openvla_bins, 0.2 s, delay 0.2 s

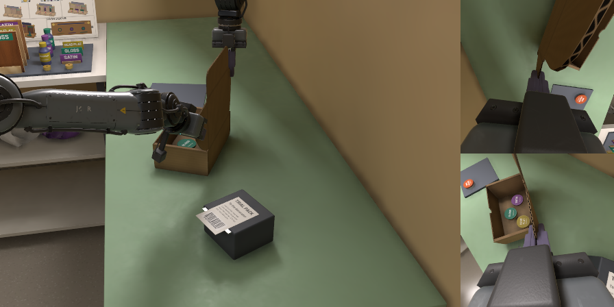R -77 -50 1243, 32 19 93, 91 22 -36, 6. L -2 -236 1471, 0 92 38, -100 -3 7, 2. Camera 1637, 1 -84 -54

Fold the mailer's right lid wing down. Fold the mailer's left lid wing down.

130 129 128 128 143 135 0 123 129 127 127 105 110 0
